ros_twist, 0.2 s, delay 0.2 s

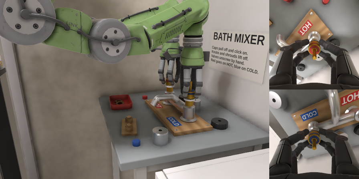R 520 -40 115, 0 0 -100, 33 94 0, 24, tips 18 -20 146, 18 20 147, -18 20 147, -18 -20 147. L 520 119 115, 0 0 -100, 72 69 0, 24, tips 18 20 147, 18 -20 146, -18 -20 146, -18 20 147. Base. Camera 178 -641 341, 24 92 -30, 97 -25 -2

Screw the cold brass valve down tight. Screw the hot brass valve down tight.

right_twist: {linear: {x: -0.001, y: -0.001, z: -0.002}, angular: {x: 0.01, y: 0.00, z: 1.90}}
right_gripper: {position: 0.024}
right_thumb: {thumb_x: 0.000, thumb_y: 0.000, thumb_z: 0.000}
right_index: {index_x: 0.000, index_y: 0.000, index_z: 0.000}
right_middle: {middle_x: 0.000, middle_y: 0.000, middle_z: 0.000}
right_ring: {ring_x: 0.000, ring_y: 0.000, ring_z: 0.000}
left_twist: {linear: {x: -0.001, y: -0.003, z: -0.003}, angular: {x: 0.00, y: 0.00, z: 1.90}}
left_gripper: {position: 0.024}
left_thumb: {thumb_x: 0.000, thumb_y: 0.000, thumb_z: 0.000}
left_index: {index_x: 0.000, index_y: 0.000, index_z: 0.000}
left_middle: {middle_x: 0.000, middle_y: -0.001, middle_z: 0.005}
left_ring: {ring_x: 0.000, ring_y: 0.000, ring_z: 0.000}
cmd_vel: {linear: {x: 0.000, y: 0.000}, angular: {z: 0.00}}
